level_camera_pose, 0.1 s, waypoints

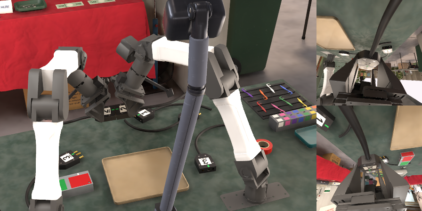R -93 835 1289, -49 87 -3, 24 10 -96, 55. L -191 848 1276, 61 78 15, -13 -9 99, 55. Camera 1767, 0 54 84, 100 0 0
R477709572451587497524510404055 L452712569561578515487491599055

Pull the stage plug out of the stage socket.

R477709572451587497521508403046 L452712568561578514484494599045
